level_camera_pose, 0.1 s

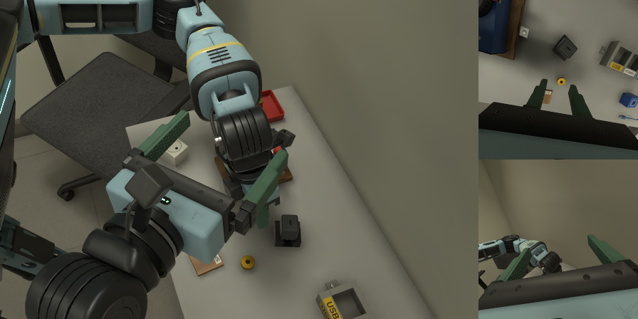R 3 388 301, 52 7 85, 85 -12 -51, 110. L 61 752 427, 15 99 -9, 46 -15 -87, 42. Base. Camera 884, 3 81 59, 100 -4 0
R501597325552507585585488449110 L515688357515599491546485413042 B500500500

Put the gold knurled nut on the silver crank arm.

L514696349506600496567493426042
